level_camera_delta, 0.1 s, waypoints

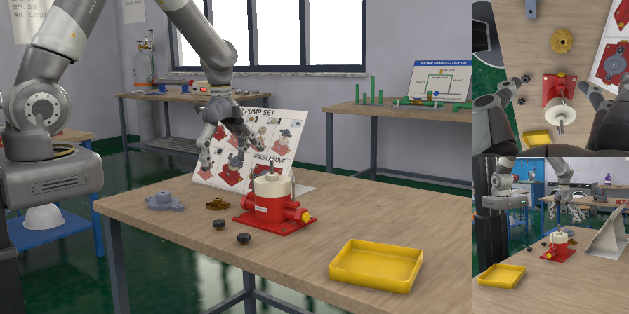R -50 314 1335, 0 100 0, 70 0 71, 113, tips 0 -69 176, 30 125 157, 0 67 178, -30 123 159. Base. Camera 484, -1 23 97, 100 5 0

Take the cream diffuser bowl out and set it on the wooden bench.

R619490435500500500501t500500500i500499501m500501500r500503497 B500500500
